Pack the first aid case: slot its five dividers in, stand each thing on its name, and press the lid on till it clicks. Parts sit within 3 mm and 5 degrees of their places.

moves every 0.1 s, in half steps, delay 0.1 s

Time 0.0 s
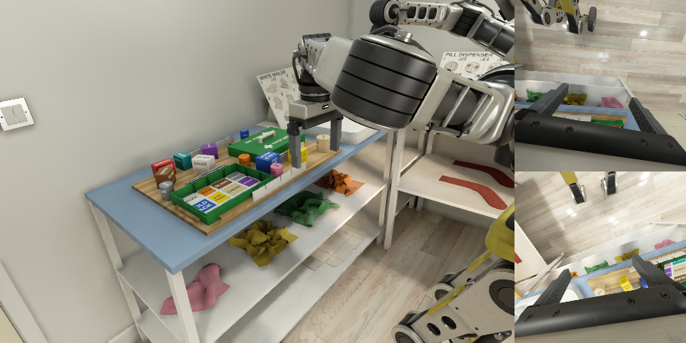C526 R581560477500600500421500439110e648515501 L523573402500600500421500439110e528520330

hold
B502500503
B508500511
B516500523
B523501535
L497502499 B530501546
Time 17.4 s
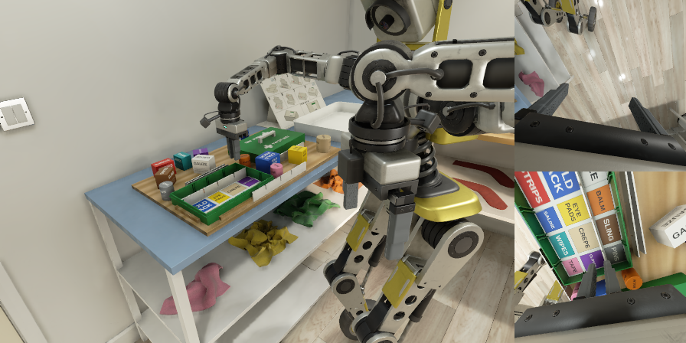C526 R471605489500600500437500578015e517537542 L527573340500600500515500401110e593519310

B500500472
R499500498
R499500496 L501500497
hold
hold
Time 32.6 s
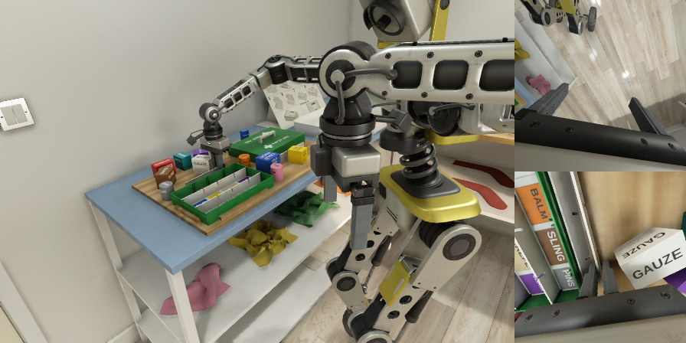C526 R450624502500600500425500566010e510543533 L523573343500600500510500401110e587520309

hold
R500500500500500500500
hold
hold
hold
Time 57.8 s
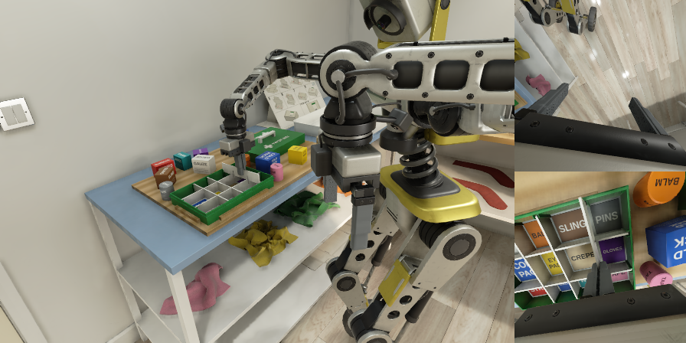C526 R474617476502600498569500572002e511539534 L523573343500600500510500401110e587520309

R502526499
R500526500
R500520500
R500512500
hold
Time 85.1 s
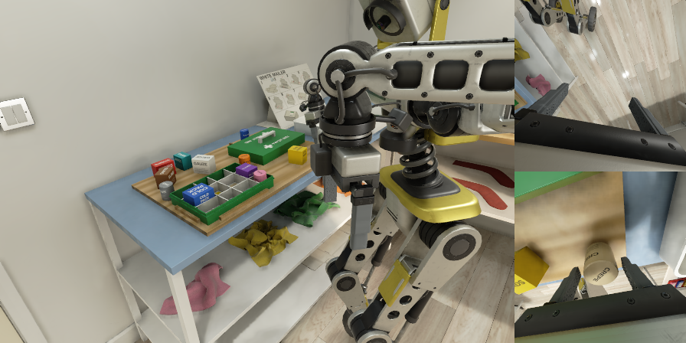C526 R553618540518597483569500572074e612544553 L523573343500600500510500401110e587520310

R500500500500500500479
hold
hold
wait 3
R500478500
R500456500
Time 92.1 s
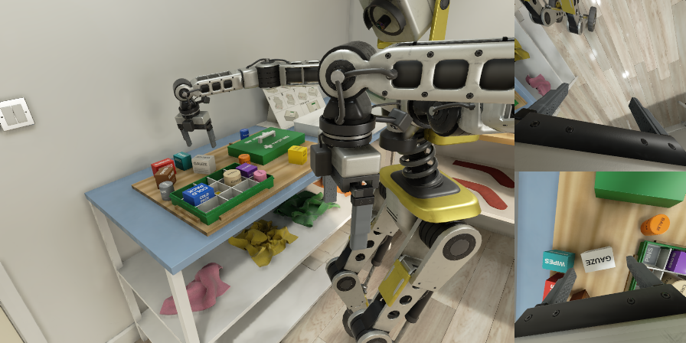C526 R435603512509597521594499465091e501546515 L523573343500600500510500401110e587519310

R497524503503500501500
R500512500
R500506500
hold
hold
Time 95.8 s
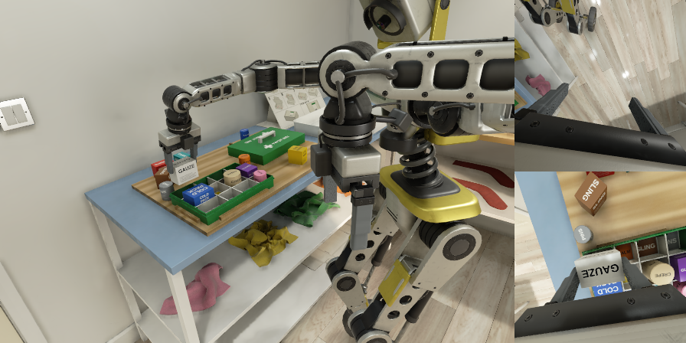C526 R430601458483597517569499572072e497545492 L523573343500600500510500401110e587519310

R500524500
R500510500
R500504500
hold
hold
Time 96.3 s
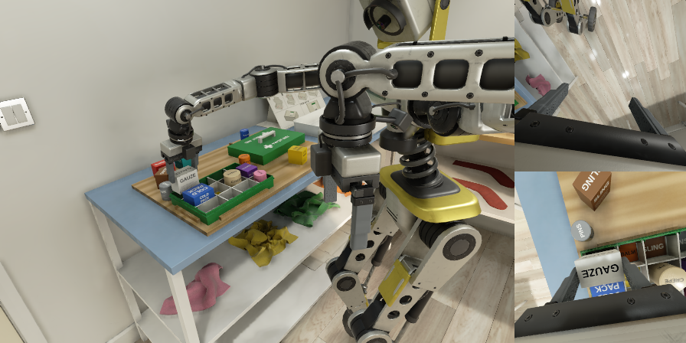C526 R430605458482597517569500572072e497546492 L523573343500600500510500401110e587519310

R503506501
R505512502500498500500
R503522501
R500530500
R500538500
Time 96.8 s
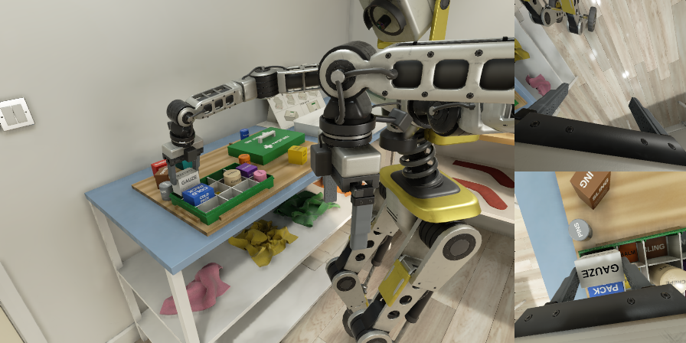C526 R431609458482597516569500573072e497548493 L523573343500600500510500401110e587519310

R498538501
R498532501
R497522499
hold
R500504500
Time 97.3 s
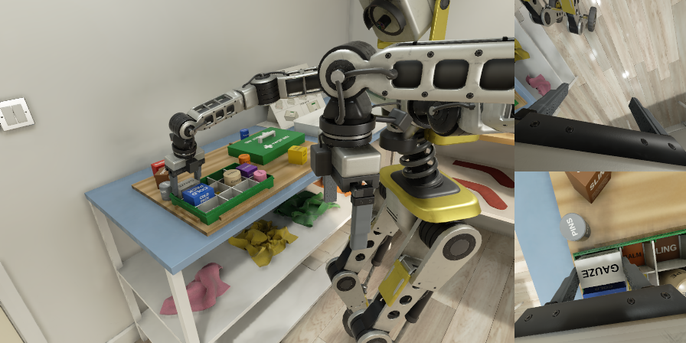C526 R430617458482597516569500573072e498552491 L523573343500600500510500401110e587519310

hold
hold
R500500500500500500512
hold
hold
hold
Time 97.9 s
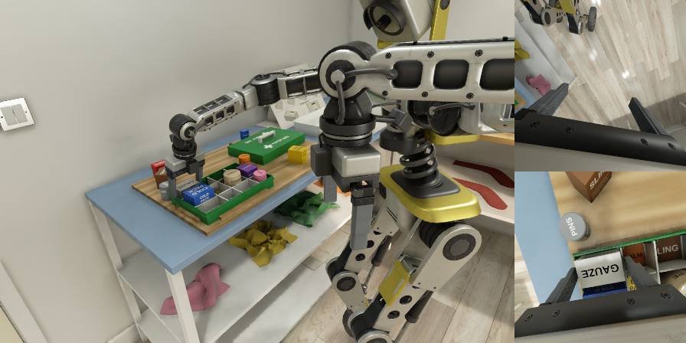C526 R430617458482597516568500573084e498552491 L523573343500600500510500401110e587519310

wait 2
R500478500
R503454501
R510434513500494500500
R519428531503486501500e505452561 Le502500499
R535440555503472503500
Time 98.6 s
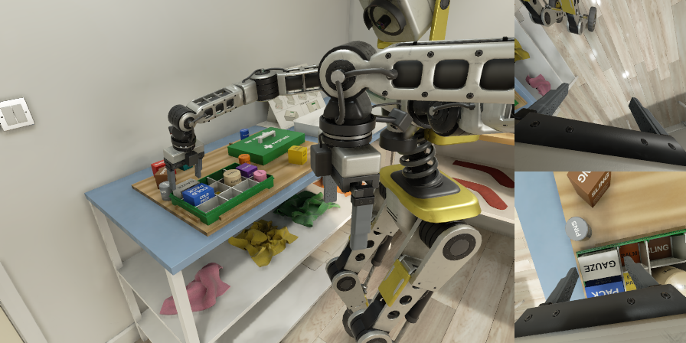C526 R432607460481597516566500575084e498545499 L523573343500600500510500401110e587519310

R552460576503460503497
R568480591503452503500
R579492598502446506500
R589500596502442506500
R594502592502440506497
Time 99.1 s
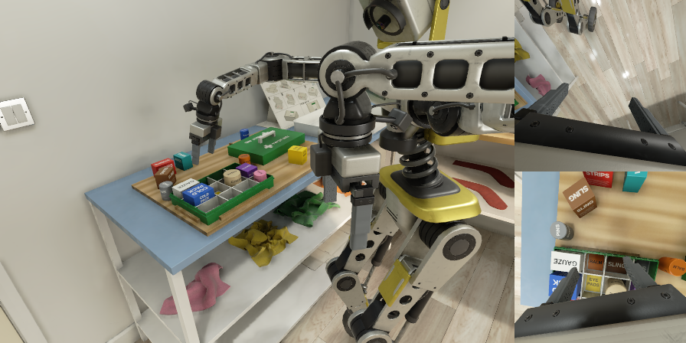C526 R448599482471595509531500595081e513540536 L523573343500600500510500401110e587519310

R598500586502440506500
R603500580500440506500
R608500573498440507500
R615502569498440507500
R619500561498440507500
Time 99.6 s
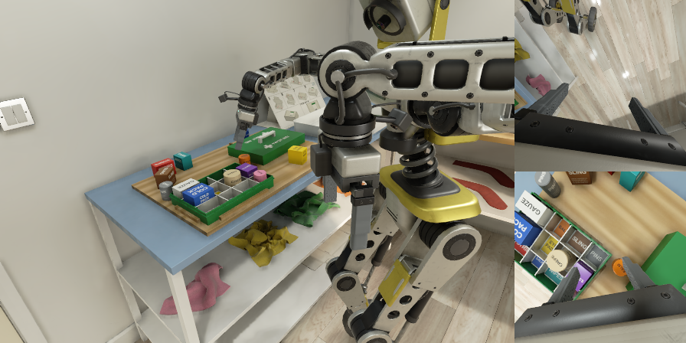C526 R476599503464593491477500597078e550544562 L523573343500600500510500401110e587519310

R622500553498440505500
R626500547495440504500e675520502
R628502542495440504500e671524482
R624506535495444504500e658522465
R614512528495450504500e632514454
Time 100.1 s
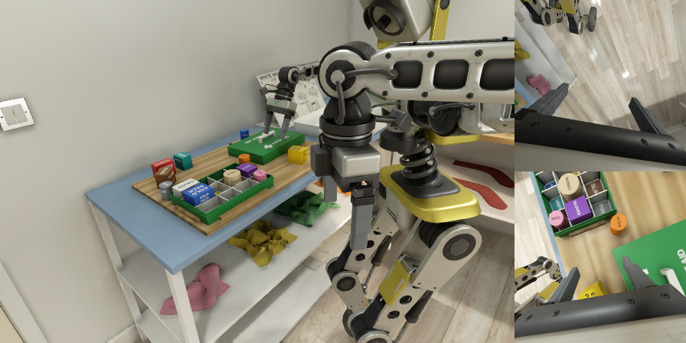C526 R509599516469590470430500571078e595549561 L523573343500600500510500401110e587519310

R585524518496464501500e592508461
R554534511498478501500
R526534507499490498500
R509526505499496498500
R501514502
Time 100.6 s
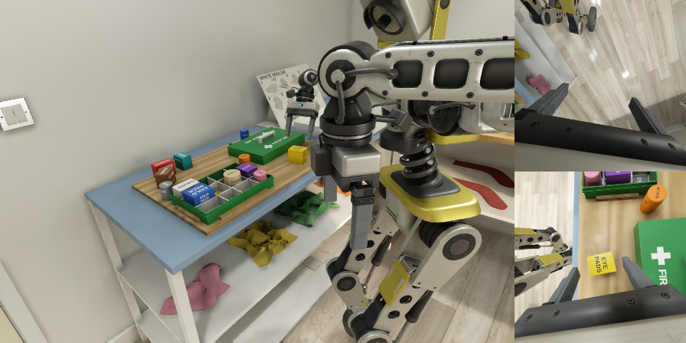C526 R525605519476589461415500553078e609550555 L523573343500600500510500401110e587519310

hold
hold
hold
R500516500
R500532500500502500500
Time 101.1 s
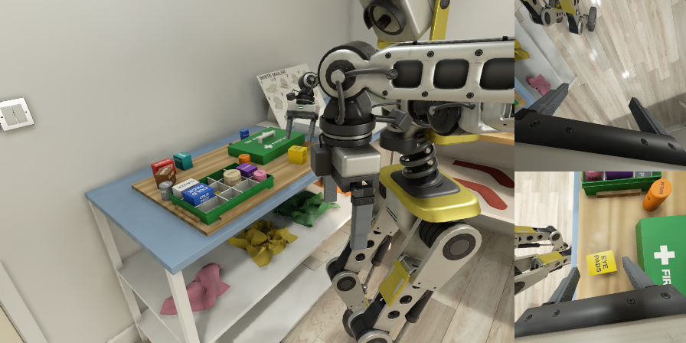C526 R525608519476589461415500552078e608549555 L523573343500600500510500401110e587519310

R501542502
R501544502e491504504
R500534500e493508503
R500522500
hold
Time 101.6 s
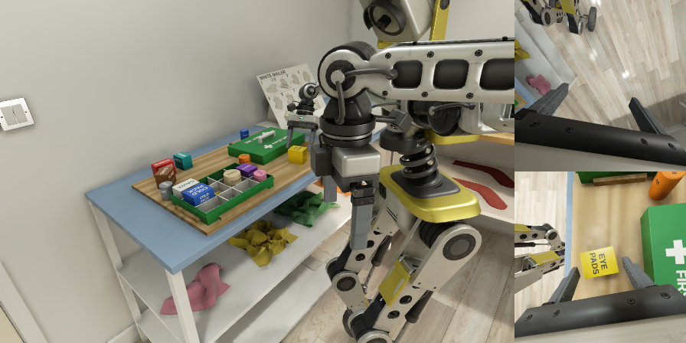C526 R525617519476589461415500553078e607550556 L523573343500600500510500401110e587519310

R500504500
hold
R500500500500500500479
hold
hold
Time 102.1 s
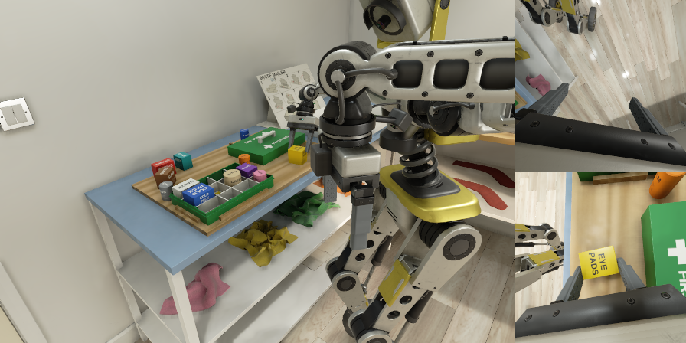C526 R525617519476589461415500553058e606550556 L523573343500600500510500401110e587519310

R500500500500500500497
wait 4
R500478500
R500456500
R500438500e512500493
R497426499e509504494
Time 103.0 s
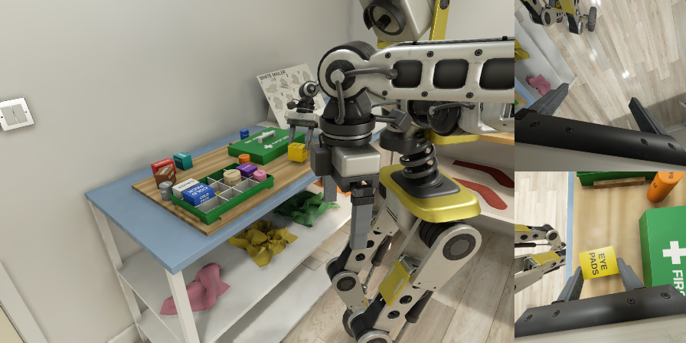C526 R525611519476589461415500553058e608549555 L523573343500600500510500401110e587519310

R486422493500502500500e491504504
R471428486
R443450471500504500500
R416470456500506500500
R398486443500506500500
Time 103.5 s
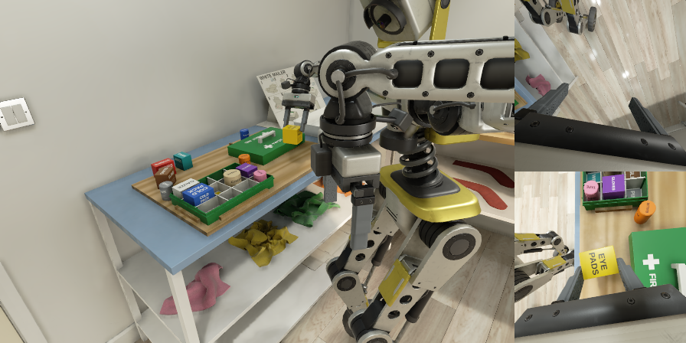C526 R516594515475589462417500555058e594548561 L523573343500600500510500401110e587519310

R393496435500508500500
R394500428500508500500
R397500424499508503500
R397500420499510503500
R403502418500510500500
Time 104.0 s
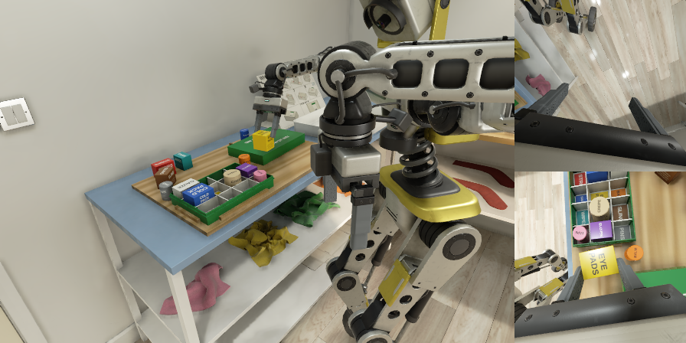C526 R489593496473589464420500561058e554544563 L523573343500600500510500401110e587519310

R405502413500508500500e371488452
R409500411501508502500e380486442
R415502409501508502500e389484430
R421508409501508502500e402490427
R432518419501508502500
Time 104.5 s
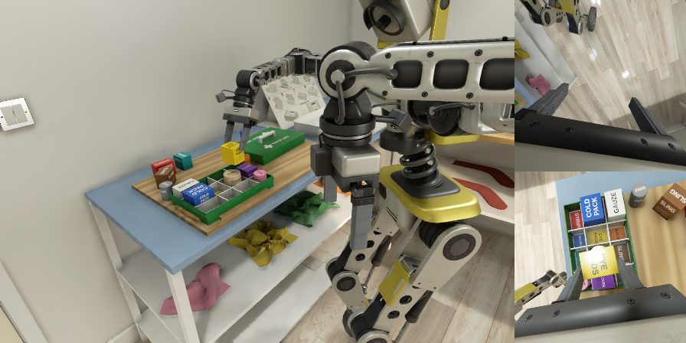C526 R465594472471589466425501566058e522541546 L523573343500600500510500401110e587519310

R448530433
R470542462499504503500
R489548489
R497538503
R499524503500500500500
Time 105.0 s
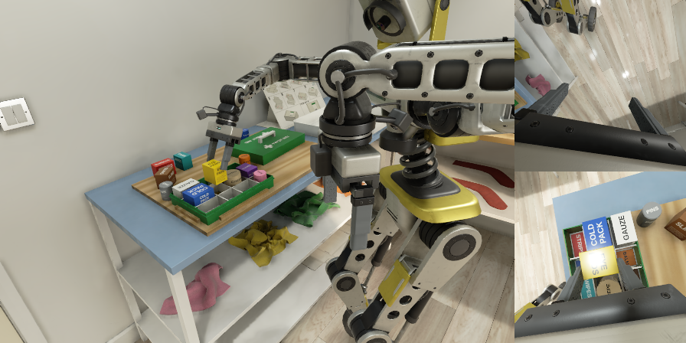C526 R456603460469589467428500569058e514544537 L523573343500600500510500401110e587519310

R499512503
hold
hold
R500500500
R500502500
R500508500
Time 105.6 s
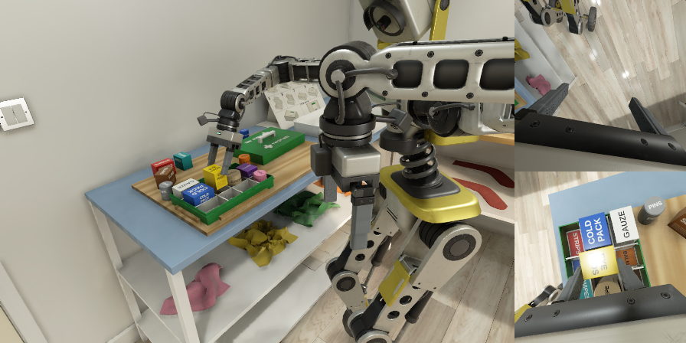C526 R456605461469589467428500569058e514545537 L523573343500600500510500401110e587519310

R501516502
R503524501
R502530499
R500534500
R500536500
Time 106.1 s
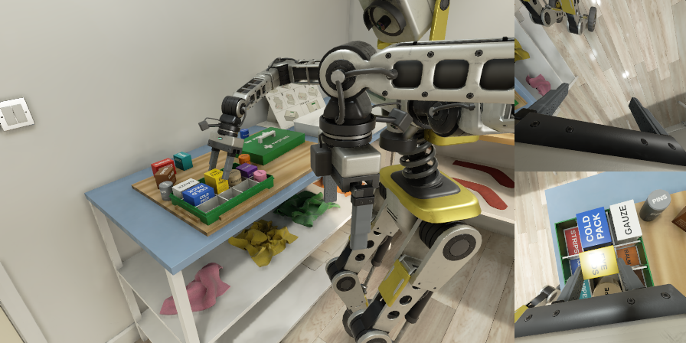C526 R456611461469589467428500569058e513548537 L523573343500600500510500401110e587519310

R500532500
R500524500
hold
hold
hold
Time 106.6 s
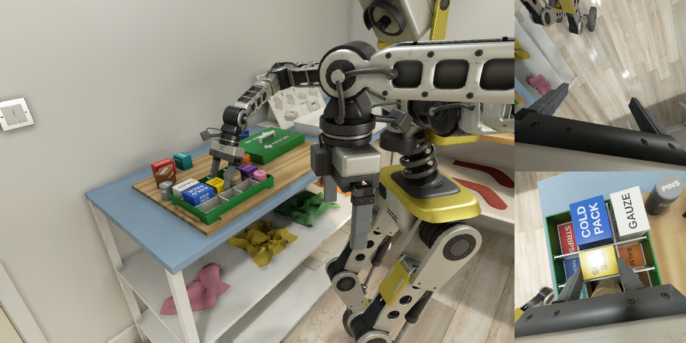C526 R456617461469589467428500569058e513550536 L523573343500600500510500401110e587519310

R500502500500500500511
hold
hold
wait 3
R500482500
R501460502
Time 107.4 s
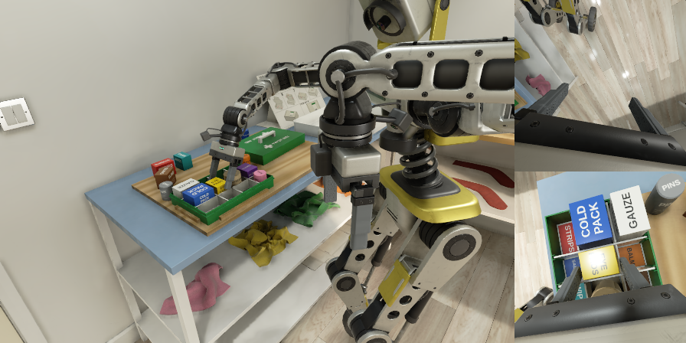C526 R456617461469589467428500569069e513550536 L523573343500600500510500401110e587519310

R502440510502502499500
R507432523505506496497e510464515
R515440550509516490500e519460521
R525456580515524483500
R537476604516532476500
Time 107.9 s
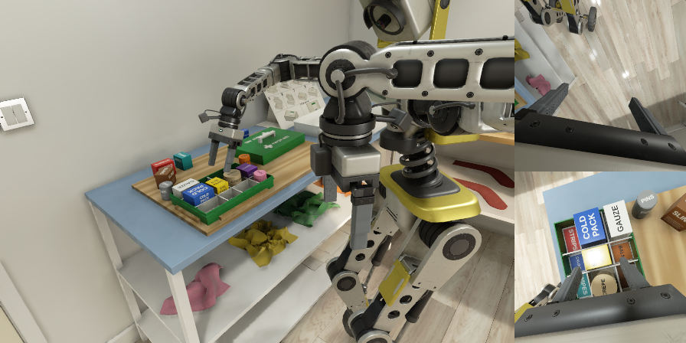C526 R458602468471592474434500575069e518541542 L523573343500600500510500401110e587519310

R542490617518534474500
R544500622519536471500
R543504621516536470494
R540510611514534471500
R536518596512530476500
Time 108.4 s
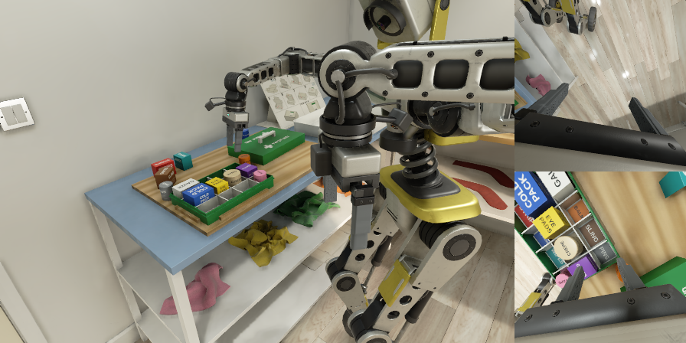C526 R469600499490599495460501592060e529540551 L523573343500600500510500401110e587519310

R525528563509520484500
R513534533505510490500e506504504
R504530511
R499520503
R500512500
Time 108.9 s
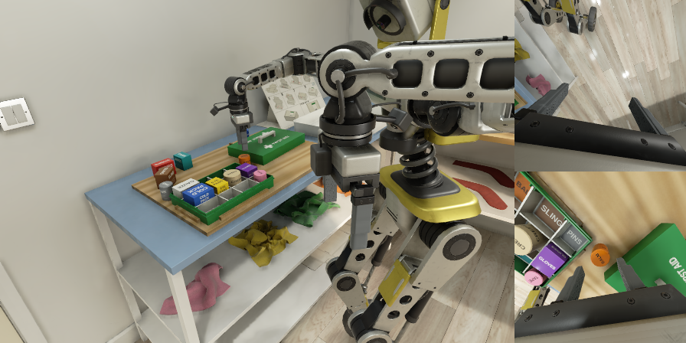C526 R474607511500600500472500596060e531542553 L523573343500600500510500401110e587519310

hold
hold
hold
R500514500
R500530500
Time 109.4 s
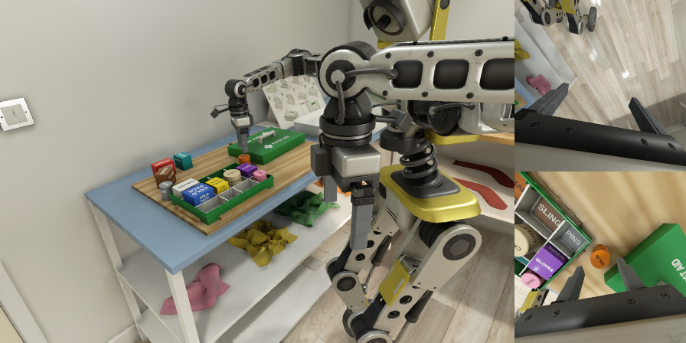C526 R474609511500600500472500596060e531542553 L523573343500600500510500401110e587519310

R500542500
R499544498
R500536500
R500522500
R500510500
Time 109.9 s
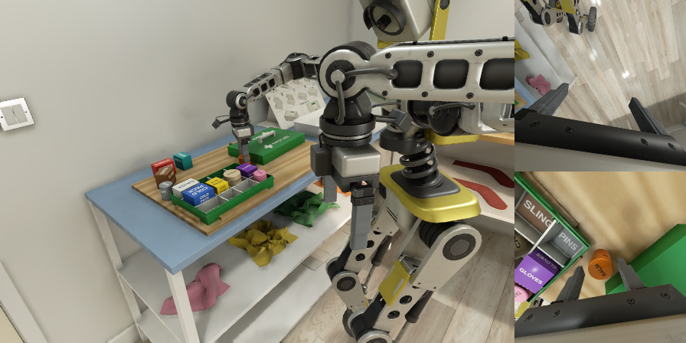C526 R474618511500600500472500596060e530545552 L523573343500600500510500401110e587519310

hold
hold
R500500500500500500480
hold
hold
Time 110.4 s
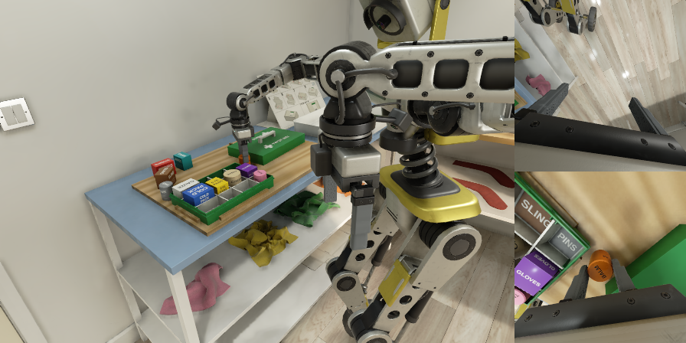C526 R474619511500600500472500596041e530545552 L523573343500600500510500401110e587519310

R500500500500500500497
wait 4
R500480500
R500458500
R500436500
R499424498
R491420488500502500500e493472494
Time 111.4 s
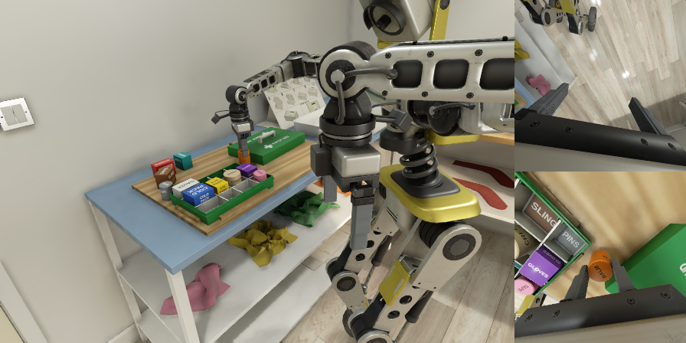C526 R474609511500600500472500596041e531542553 L523573343500600500510500401110e587519310

R482428475500506500500e481472486
R461448451500510500500e454476465
R443468426500514500500e430484442
R429486408500516500500e417484421
R424498401500518500500
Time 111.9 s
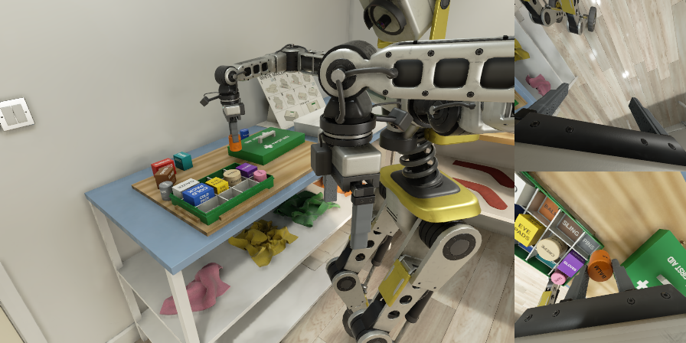C526 R464594498500600500480500598041e518536541 L523573343500600500510500401110e587519310

R422502402500518500500
R426506405500516500500
R435518416501516502500
R447532431499514503500
R469542460
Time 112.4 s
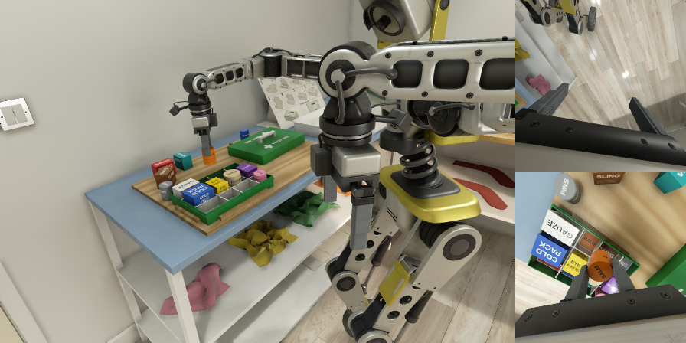C526 R445597474501600501496500600041e502538515 L523573343500600500510500401110e587519310

R489546487
R497538503
R501524502
R500512500
hold
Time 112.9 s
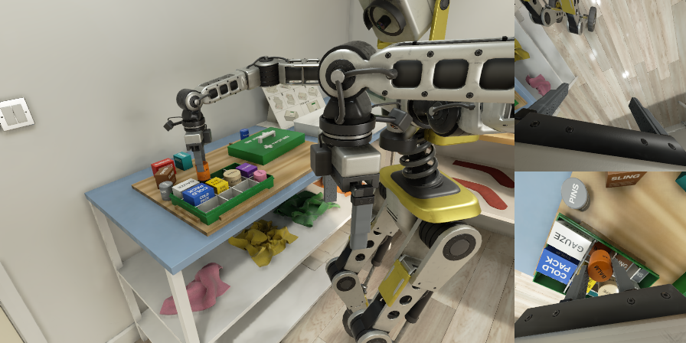C526 R443606470500600500498500600041e501542513 L523573343500600500510500401110e587519310

hold
hold
R501506502
R501514502
R501524502
R498530501
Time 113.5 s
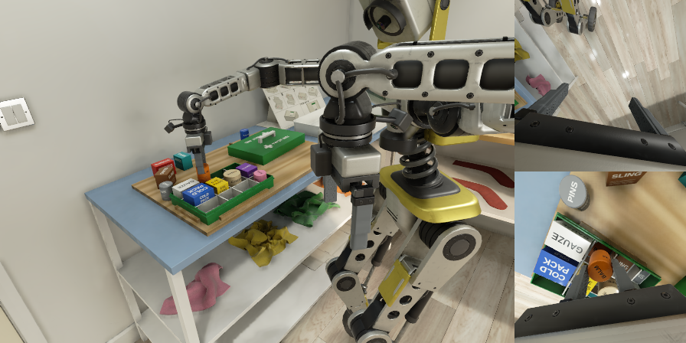C526 R443608471500600500498500600041e501544513 L523573343500600500510500401110e587519310

R500536500
R500536500
R500532500
R499522498
hold
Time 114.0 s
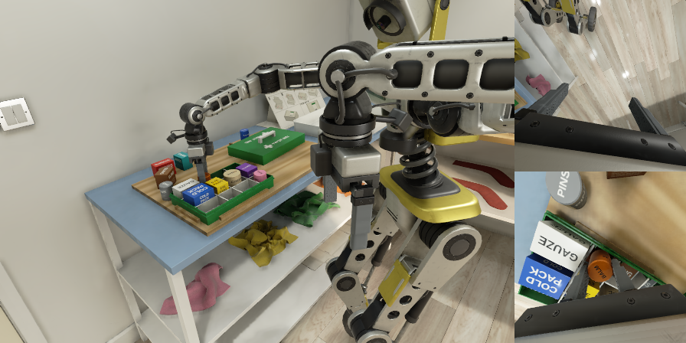C526 R443617471500600500498500600041e500548512 L523573343500600500510500401110e587519310

R500502500
hold
hold
R500502500500500500507
hold
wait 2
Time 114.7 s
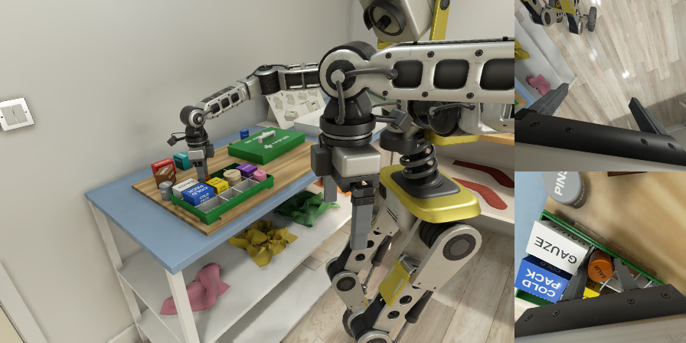C526 R443618471500600500498500600048e500548512 L523573343500600500510500401110e587519310

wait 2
R500480500
R501456502
R503434512
R507426528
R515434559
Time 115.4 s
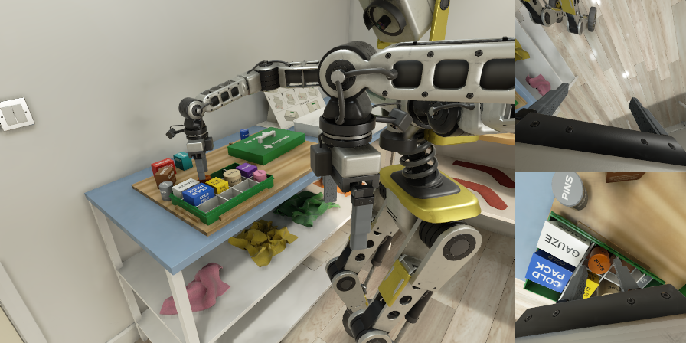C526 R443608472500600500497500600048e502542516 L523573343500600500510500401110e587519310

R523452590502500499504
R530476613
R531490623499500498503
R533498627e555496579
R533500627e558496572
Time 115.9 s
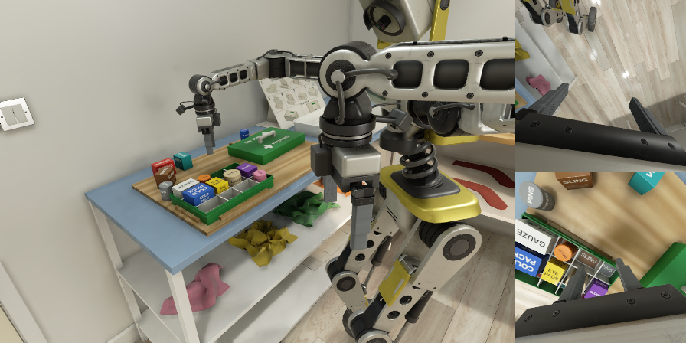C526 R450599499500600500498500600054e514539537 L523573343500600500510500401110e587519310

R533502627
R534502629500502500504
R532498629
R534498629
R533500627
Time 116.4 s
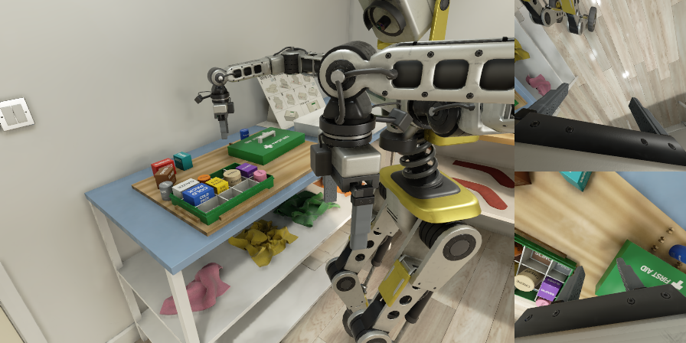C526 R459599533500600499498501600058e530540552 L523573343500600500510500401110e587519310

R531500628
R531500628
R533502627
R532506619
R527512606e505498502
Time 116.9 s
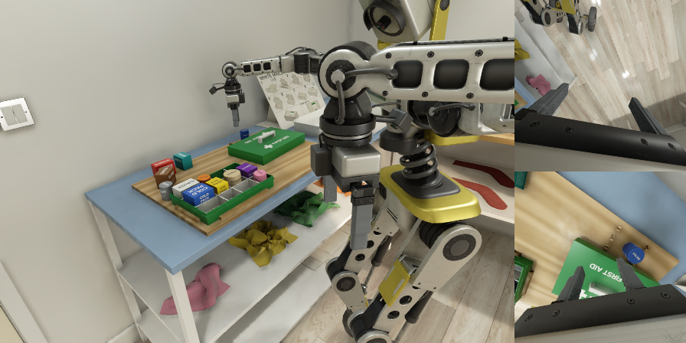C526 R467599567500600499498501600058e539542557 L523573343500600500510500401110e587519310

R519524574
R511534543
R505534517
R500524506
R500512500
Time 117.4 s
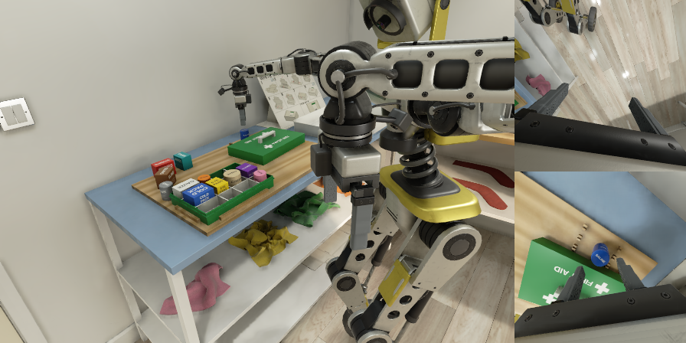C526 R471606581500600500498500600058e538543557 L523573343500600500510500401110e587519310

hold
hold
hold
R497516499
R497532499
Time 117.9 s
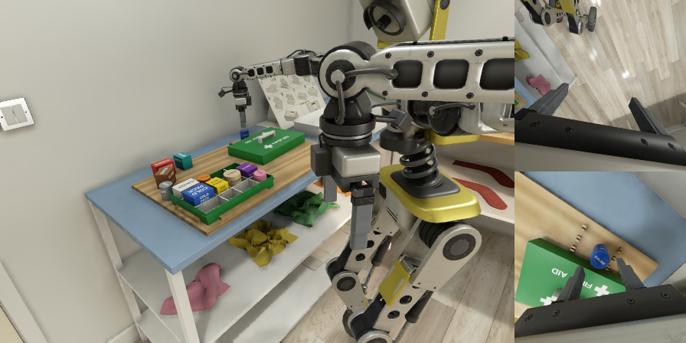C526 R471608581500600500498500600058e538544557 L523573343500600500510500401110e587519310

R498544501
R500546500
R499538498
R500524500
R500510500
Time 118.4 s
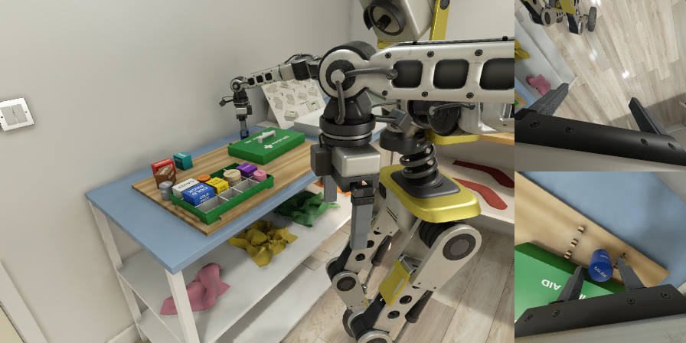C526 R471618581500600500498500600058e536547556 L523573343500600500510500401110e587519310

hold
hold
R500500500500500500479
hold
hold
R500500500500500500497
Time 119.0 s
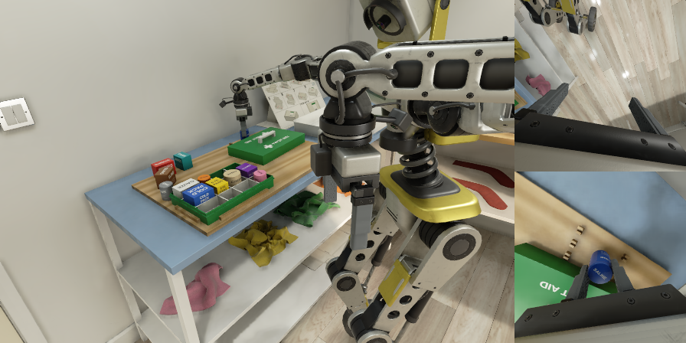C526 R471618581500600500498500600039e536547556 L523573343500600500510500401110e587519310

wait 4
R500480500
R500458500
R500434500
R499422498
R499420487
